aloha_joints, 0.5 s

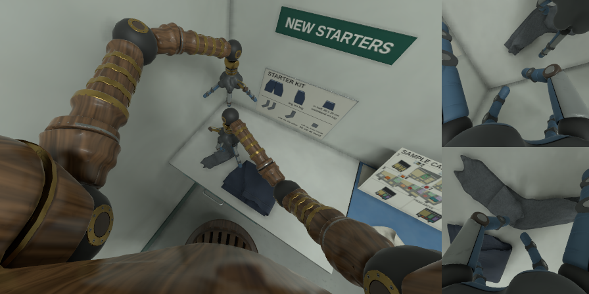R joints 1 28 -43 84 19 -104 97, 626 60 883, 0 0 -100, 60 -80 0, 40, tips 0 -30 179, 146 0 157, 0 30 179, -146 0 157. L joints 15 97 -120 64 111 -66 46, 836 90 1074, 0 0 -100, -100 -6 0, 46, tips 0 32 179, 146 0 157, 0 -33 179, -146 0 158. Torso joints 506. Base. Head 10 58. Camera 107 13 1735, 52 9 -85, 18 -98 0
[0.261, 1.685, -2.102, 1.114, 1.929, -1.154, 0.806, 0.23, 0.000, 0.032, 0.179, 0.146, 0.000, 0.157, 0.000, -0.033, 0.179, -0.146, 0.000, 0.158, 0.012, 0.490, -0.755, 1.468, 0.339, -1.822, 1.697, 0.21, 0.000, -0.030, 0.179, 0.146, 0.000, 0.157, 0.000, 0.030, 0.179, -0.146, 0.000, 0.157, 0.506, 0.000, 0.000, 0.000, 0.176, 1.014]

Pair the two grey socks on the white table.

[0.261, 1.685, -2.102, 1.115, 1.929, -1.153, 0.806, 0.23, 0.000, 0.032, 0.179, 0.146, 0.000, 0.158, 0.000, -0.033, 0.179, -0.146, 0.000, 0.157, -0.053, 0.492, -0.785, 1.488, 0.339, -1.841, 1.795, 0.20, 0.000, -0.030, 0.179, 0.145, 0.000, 0.158, 0.000, 0.030, 0.179, -0.145, 0.000, 0.158, 0.506, 0.000, 0.000, 0.000, 0.173, 1.014]
